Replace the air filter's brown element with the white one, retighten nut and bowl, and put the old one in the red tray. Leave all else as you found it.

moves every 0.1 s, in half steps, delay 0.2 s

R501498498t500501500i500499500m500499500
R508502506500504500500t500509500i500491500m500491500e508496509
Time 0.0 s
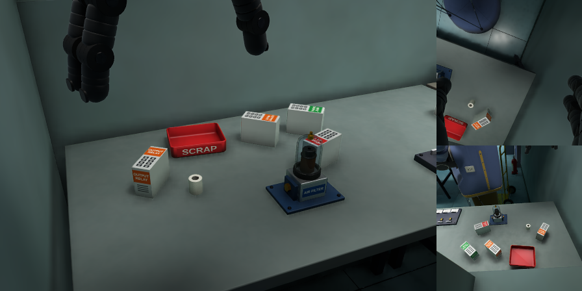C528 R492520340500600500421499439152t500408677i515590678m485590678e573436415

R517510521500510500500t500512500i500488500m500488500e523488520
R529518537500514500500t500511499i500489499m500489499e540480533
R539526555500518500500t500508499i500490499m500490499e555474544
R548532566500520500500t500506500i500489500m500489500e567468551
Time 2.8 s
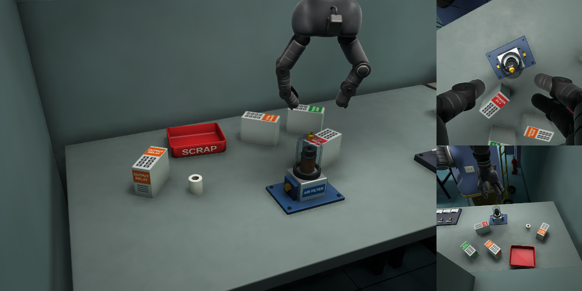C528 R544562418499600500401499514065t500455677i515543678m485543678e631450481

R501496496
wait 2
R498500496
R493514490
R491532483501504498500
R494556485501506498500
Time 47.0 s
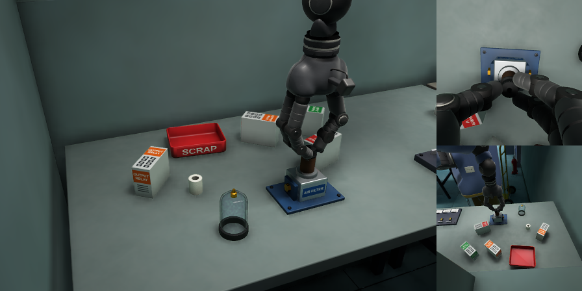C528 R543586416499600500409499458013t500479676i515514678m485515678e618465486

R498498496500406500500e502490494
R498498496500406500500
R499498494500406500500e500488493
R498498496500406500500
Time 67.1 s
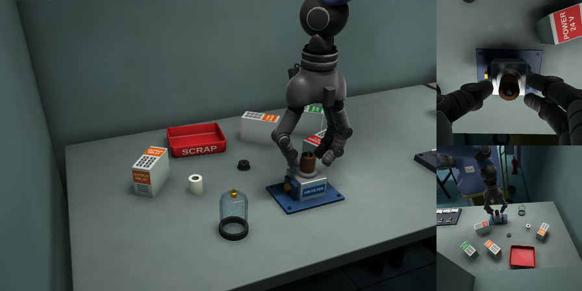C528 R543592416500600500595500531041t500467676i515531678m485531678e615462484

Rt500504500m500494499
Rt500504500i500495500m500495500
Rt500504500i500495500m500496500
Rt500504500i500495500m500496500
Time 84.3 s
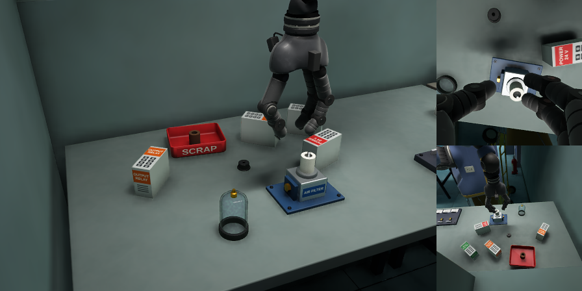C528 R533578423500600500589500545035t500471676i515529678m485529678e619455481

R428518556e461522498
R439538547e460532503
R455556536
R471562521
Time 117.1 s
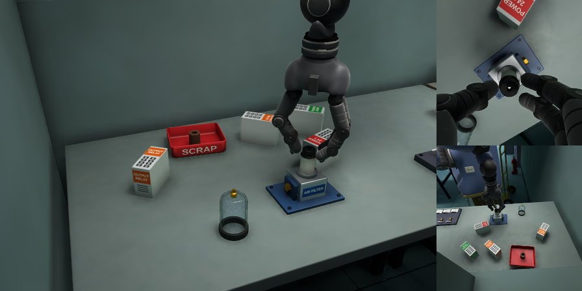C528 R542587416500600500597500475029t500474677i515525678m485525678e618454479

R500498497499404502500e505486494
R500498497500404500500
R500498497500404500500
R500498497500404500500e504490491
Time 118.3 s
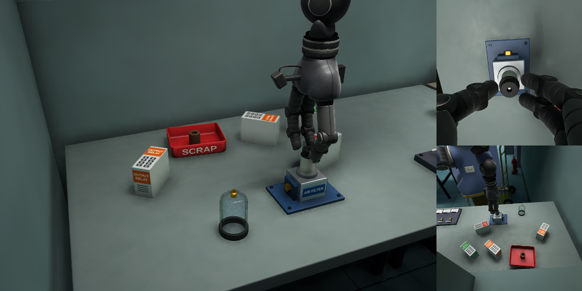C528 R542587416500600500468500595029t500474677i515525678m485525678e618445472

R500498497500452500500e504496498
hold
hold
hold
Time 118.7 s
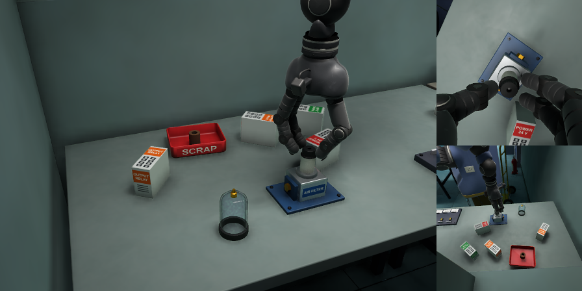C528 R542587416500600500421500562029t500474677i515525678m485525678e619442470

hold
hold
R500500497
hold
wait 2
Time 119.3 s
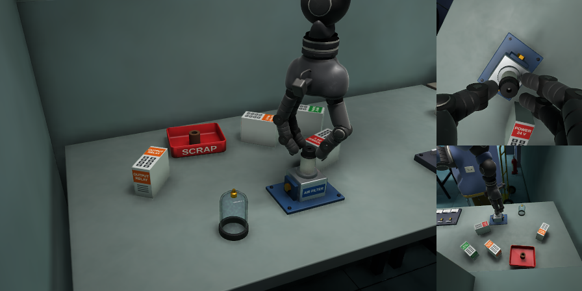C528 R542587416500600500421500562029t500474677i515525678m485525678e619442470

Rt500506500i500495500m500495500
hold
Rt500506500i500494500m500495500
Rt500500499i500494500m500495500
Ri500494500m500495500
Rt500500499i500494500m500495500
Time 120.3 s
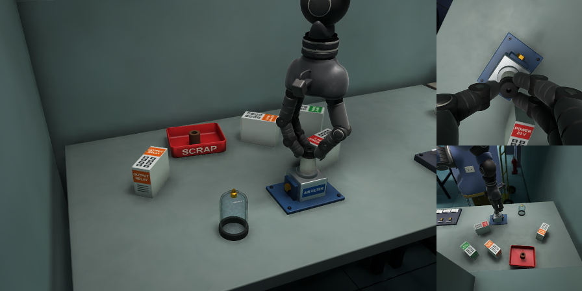C528 R542587416500600500421500562015t500476677i515513679m485515679e619442470

Rt500517494i500488494m500489495
Rt500520492i500486493m500486494
R500498497500508500500m500486494
R500496497500532500500i500485493m500485493
R500496497500560500500m500485494e502510511
R500496497500582500500
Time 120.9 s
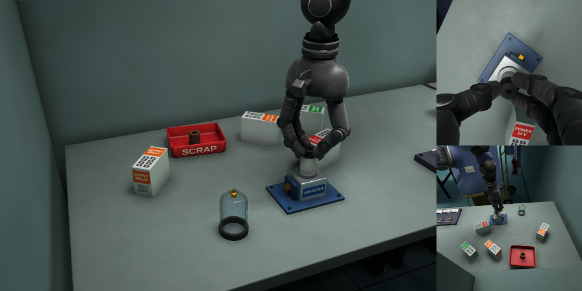C528 R542587416500600500423500563012t500479676i515512678m485514678e618443470

R500496497500594500500e500514513
R500496497500598500500
R501496496501598498500
R501496496501598498500e500516513
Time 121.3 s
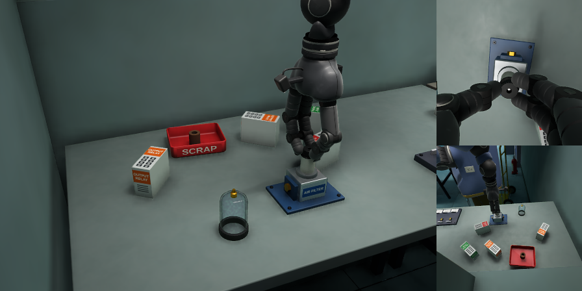C528 R542587416500600500468500595012t500479676i515512678m485514678e618445472

R501496496500598500500
R501496496502598501500e504516515
R501496496500600500500
R499496494500600500500e500516513
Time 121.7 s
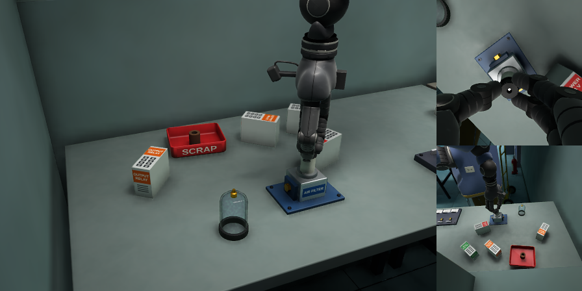C528 R542587416500600500540500592011t500479676i515513678m485514678e618448475

R499496494500598500500
R499496494501598498500e499516512
R499496494500600500500
R500496493502594501500e502516514
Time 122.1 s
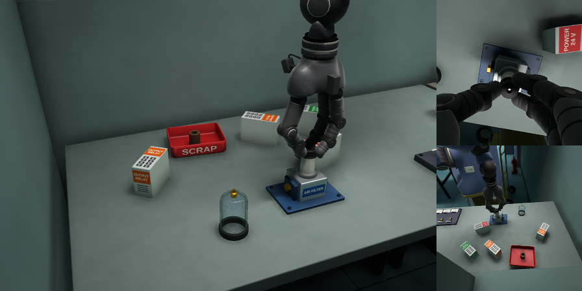C528 R542587416500600500591500541011t500480676i515513678m485514678e618451477

R500498497500488500500m500483493
hold
hold
hold
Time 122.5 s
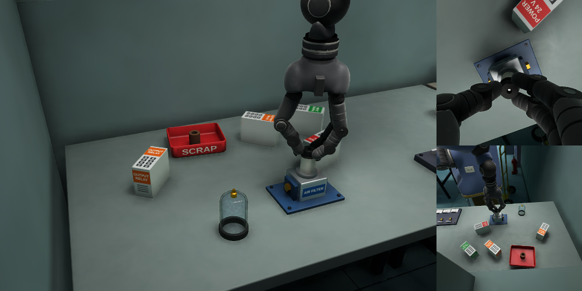C528 R542587416500600500600500497011t500479676i515513678m485514678e618453479

hold
Rt500514495i500486495m500488495
Rt500505498i500495498m500495498
Rt500499500i500501500m500501500
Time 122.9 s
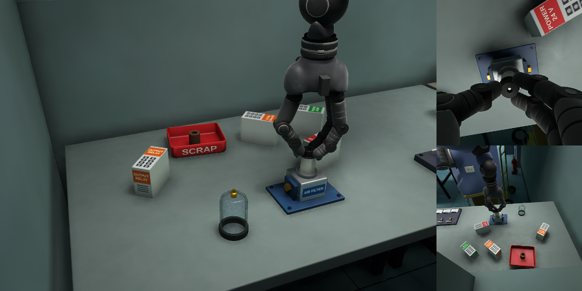C528 R542587416501600500599499510011t500479676i515514678m485513678e618453479

R498496499502494501500t500498500i500502500m500502500
R500482497502486501500t500497500i500503500m500503500
R495470494500480500500t500496500i500504500m500504500e511478486
R475468481500472500500t500489500i500515499m500515499
R455476463501466498500t500481500i500522499m500522499
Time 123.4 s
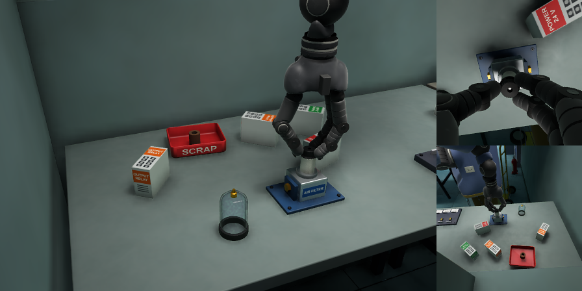C528 R542586416500600500599500515017t500477676i515516679m485516679e618453478

R435484450501464498500t500482500i500521500m500521500
R425492443500464500500t500491500e428494456
R422496441499464502500e426496452
R425496440499464502500e429498448
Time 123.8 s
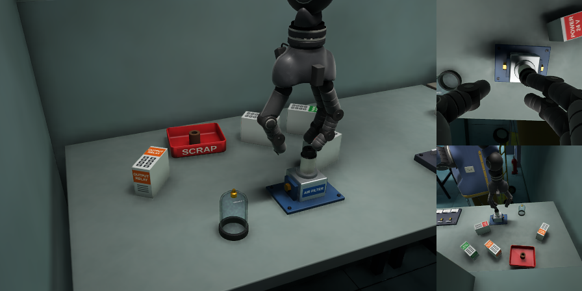C528 R534581410501600500593499537054t500460676i515536678m485536678e611448471

R430498444499466502500
R435500450500466503500
R443500456500464503500
R453498462500464500500
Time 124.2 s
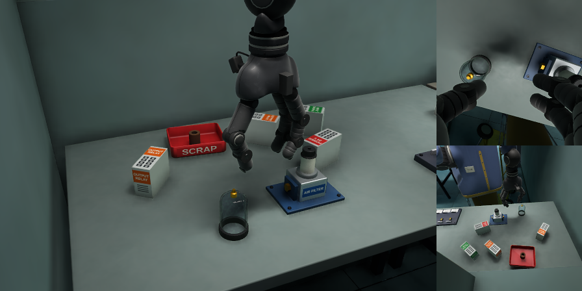C528 R517581398501600500580499561062t500457676i515541678m485541678e595447459

R463500469500470500500
R474502478499476502500
R487500488499486502500
R496498495
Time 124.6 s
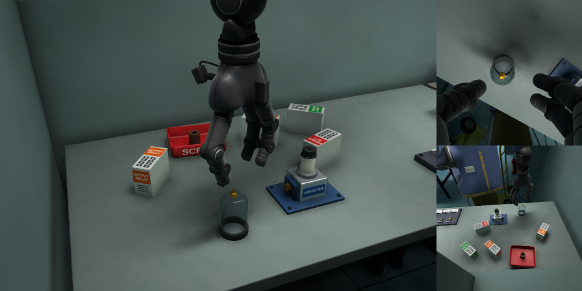C528 R507581390501600501562499579062t500457676i515541678m485541678e585447450

hold
hold
R500522497e492510501
R501546496
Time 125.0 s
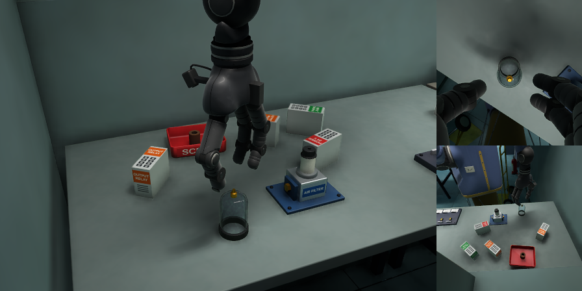C528 R505581388500600500557500582062t500457676i515541678m485541678e584447449

R501562496
R501568498500500503500
R502564497
R502552497
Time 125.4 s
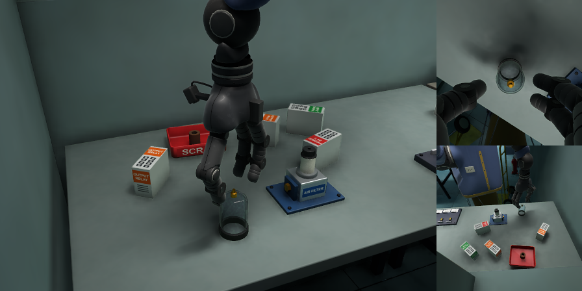C528 R505590388500600500557500582062t500457676i515541678m485541678e580451449

R501538498
R500524497
R501512496
hold
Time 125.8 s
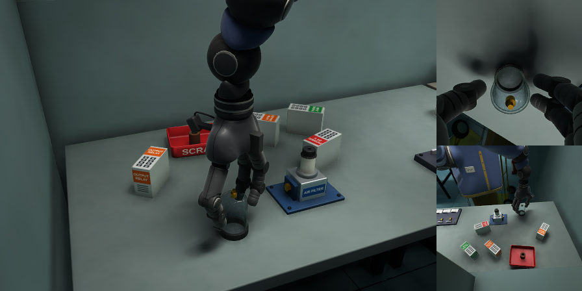C528 R505602388499600500557500582062t500457676i515541678m485541678e575459452

hold
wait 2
R500498500
hold
R500498500
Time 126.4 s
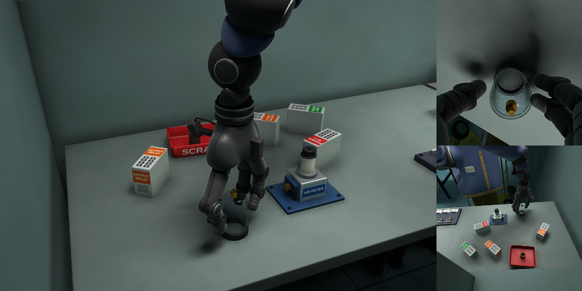C528 R505604388499600500557500582062t500457676i515541678m485541678e574460452

hold
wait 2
Rt500505500i500495500m500495500
hold
Rt500505500i500495500m500495500
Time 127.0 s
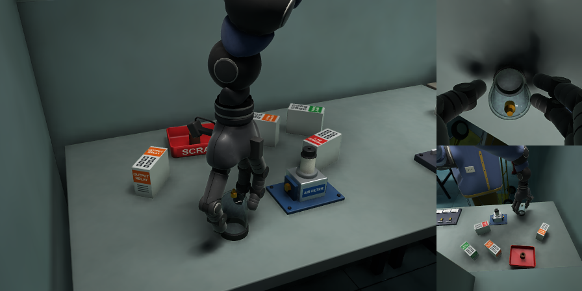C528 R505604388499600500557500582062t500457676i515541678m485541678e575460452

Rt500505500i500495500m500495500
Rt500505500i500495500m500495500
Rt500505500i500495500m500495500
Rt500505500i500495500m500495500
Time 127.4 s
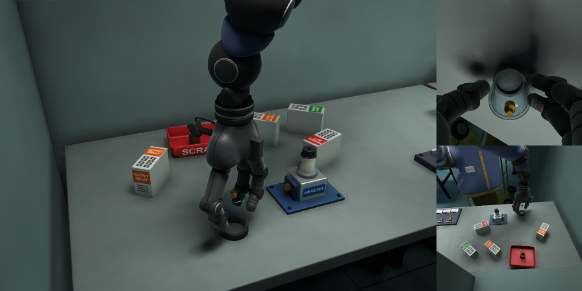C528 R505604388499600500557500582050t500463676i515536678m485536678e575460452

Rt500499500i500495500m500499500
Rt500502499i500498499m500498499
Rt500508498i500495498m500494498
Rt500514497i500492498m500491498
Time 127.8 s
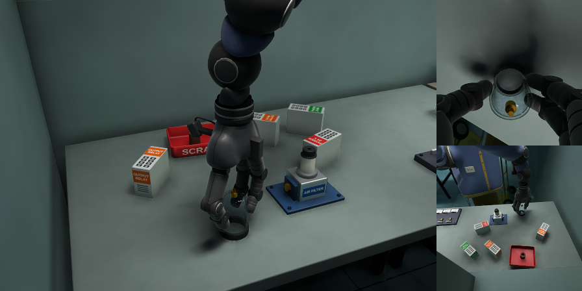C528 R505604388499600500557500582043t500466677i515531679m485532679e575460452

Rt500515496i500490497m500490497
R500492497m500489497
R500484497i500489497
R501474498500494500500e510480493
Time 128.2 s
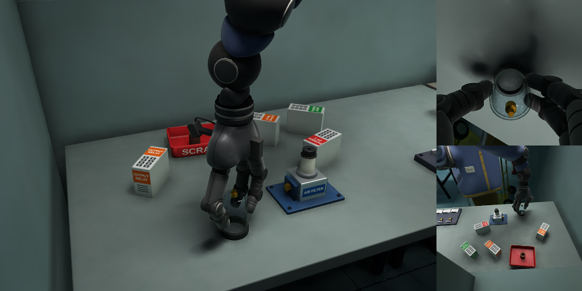C528 R505604388499600500557500582041t500468676i515531678m485532678e575460452

R501464498500484500500
R500454497501476498500
R500446497501470498500
R500438497500466500500
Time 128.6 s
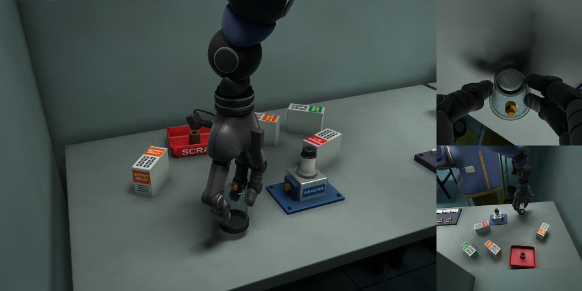C528 R505599388499600500552500585040t500468676i515530678m485531678e577455451

R501430498500466500500
R508428503498466499500
R516430509498464499500
R528440519500464500500
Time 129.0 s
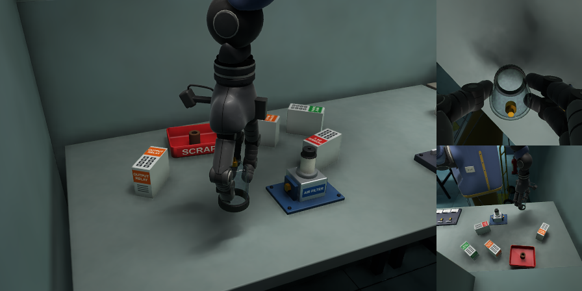C528 R505586388499600500530500595040t500468676i515530678m485531678e583446447

R539452527500466500500e561458506
R550466533498466499500
R555478537501466498500
R558490539501466498500
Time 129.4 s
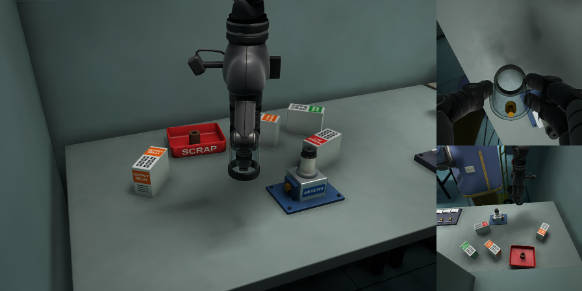C528 R511574393499600500504500600040t500468676i515530678m485531678e595437447

R558496539500466497500
R557498538498464499500
R554498538500464500500e556488522
R551500536501466498500e551488516
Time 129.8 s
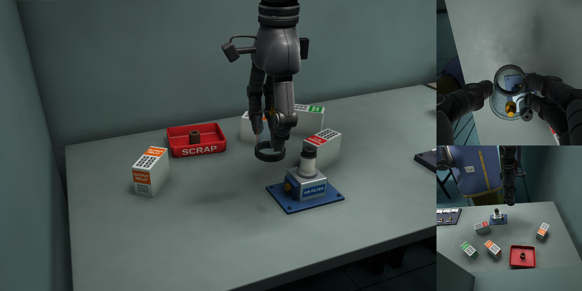C528 R523571402499600500478500598040t500468676i515530678m485531678e609432453

R547500531501466498500e546492515
R541502526501466498500e541496516
R536502522500466500500e535496514
R530506520500466500500e527498511
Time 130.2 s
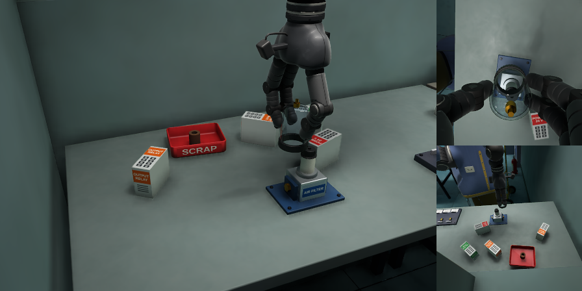C528 R534571410499600500453500588040t500468676i515530678m485531678e620430457

R525506517501466498500
R518508509501468498500
R509508504501472498500
R504506501500480500500
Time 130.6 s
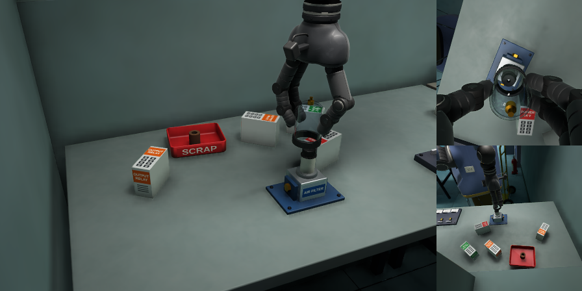C528 R541573415499600500432500573040t500468676i515530678m485531678e627429459

hold
hold
hold
hold
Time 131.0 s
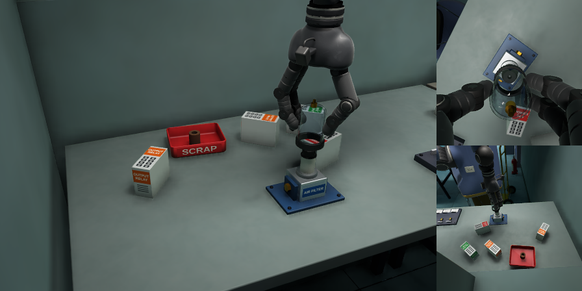C528 R543574416499600499422500562040t500468676i515530678m485531678e628429460

R498498496
hold
hold
R501498496
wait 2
